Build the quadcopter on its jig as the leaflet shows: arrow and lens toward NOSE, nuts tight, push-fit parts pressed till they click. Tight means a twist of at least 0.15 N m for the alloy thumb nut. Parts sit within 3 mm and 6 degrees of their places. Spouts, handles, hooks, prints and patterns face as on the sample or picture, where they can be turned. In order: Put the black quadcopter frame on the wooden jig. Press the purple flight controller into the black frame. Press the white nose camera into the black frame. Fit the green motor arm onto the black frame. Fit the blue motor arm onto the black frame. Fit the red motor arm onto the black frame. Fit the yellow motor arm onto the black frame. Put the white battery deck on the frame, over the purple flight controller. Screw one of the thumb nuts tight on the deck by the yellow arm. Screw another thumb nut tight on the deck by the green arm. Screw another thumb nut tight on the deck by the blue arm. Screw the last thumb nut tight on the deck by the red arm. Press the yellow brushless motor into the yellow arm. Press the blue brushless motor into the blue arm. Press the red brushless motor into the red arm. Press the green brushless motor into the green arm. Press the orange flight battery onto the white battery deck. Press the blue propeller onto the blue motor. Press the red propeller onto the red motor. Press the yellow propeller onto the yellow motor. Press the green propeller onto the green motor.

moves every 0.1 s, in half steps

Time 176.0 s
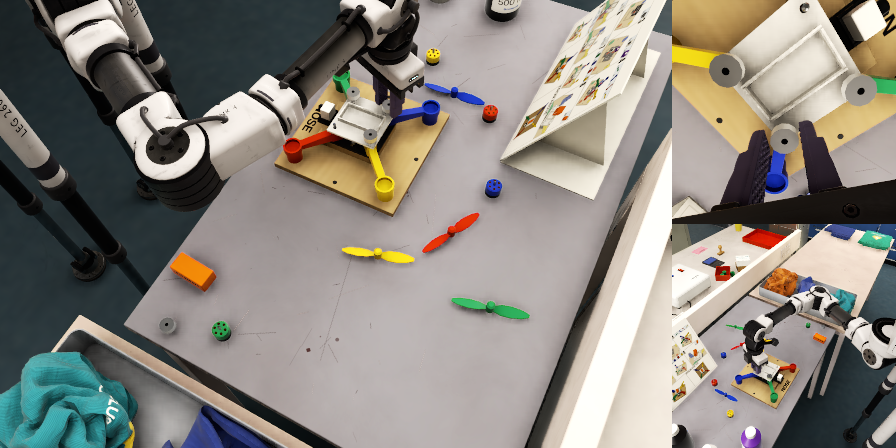C560 R506706420499600500438499579021e442652357

hold
hold
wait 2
R500500500500536500500
R500500500500574500500
R500500500500598500500
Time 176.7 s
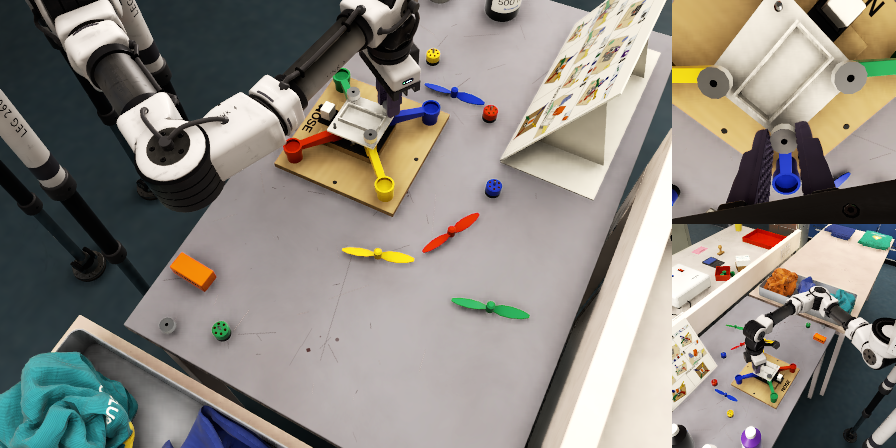C560 R506706420499600500462499592020e442653358

R500500500500610500500
R500500500500616500500
R500500500500616500500
R500500500500616500500
R500500500500616500500
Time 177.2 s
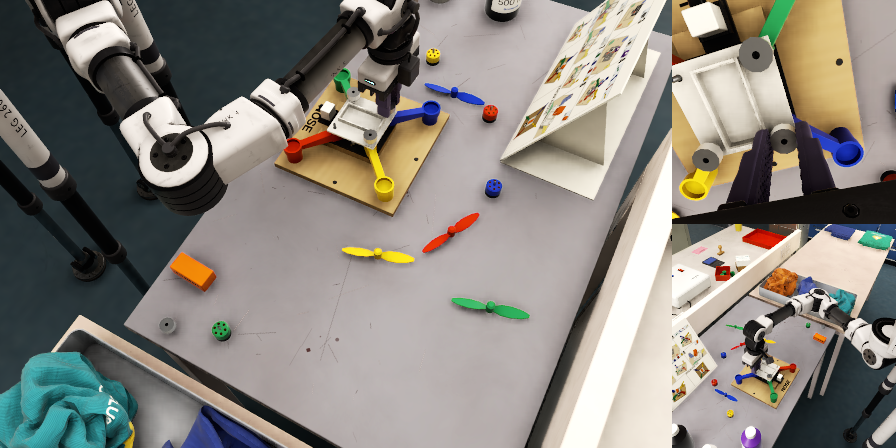C560 R506706420499600500562500579020e442656358

R500500500500618500500
R500500500500618500500
R500500500500616500500
R500500500500616500500
R500500500500618500500
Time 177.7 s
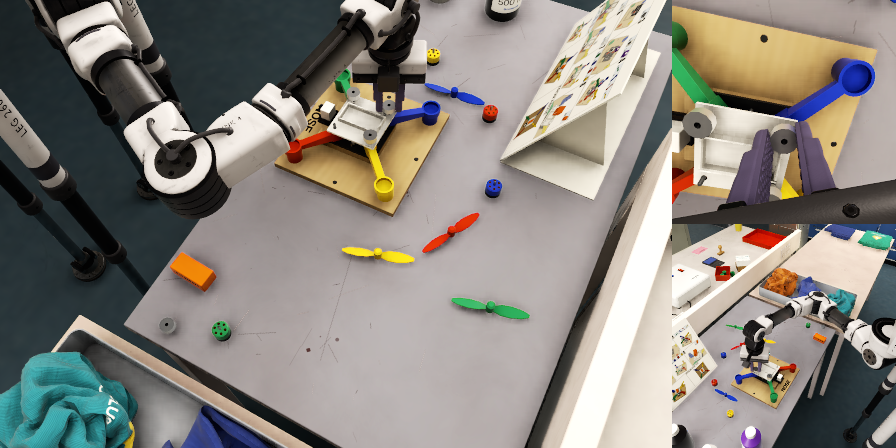C560 R507706420499600500598501482020e442659358

R498500499500618500500
R498500499500616500500
R498500499500616500500
R498500499500616500500
R498502499500616500500
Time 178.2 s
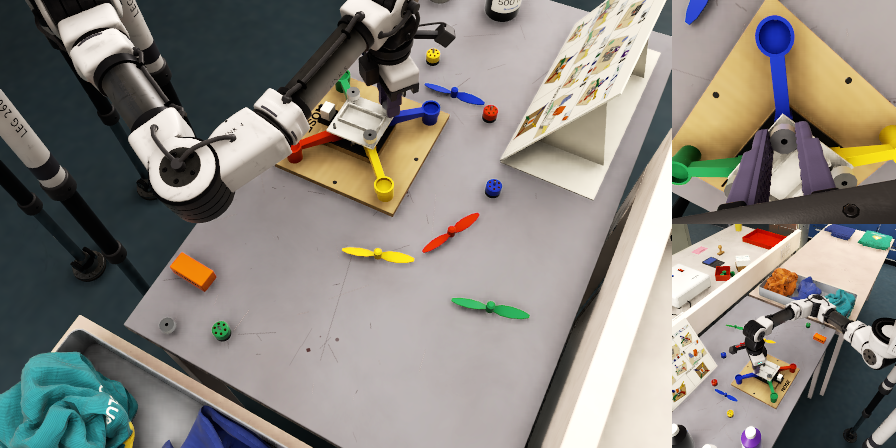C560 R507706420499600500529501404020e442663359

R498502499500618500500
R498500499500618500500
R498502499500616500500
R497502501500616500500e493404486
R499502502500616500500
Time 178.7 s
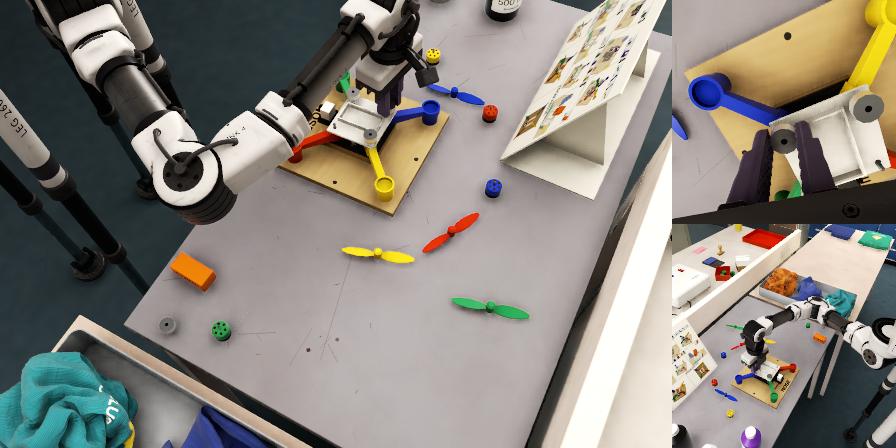C560 R507706420499600500429500429020e442659358

R498502499500618500500
R500502500502618501500
R500502500503616499500
R500502500500604500500
R500500500500588500510
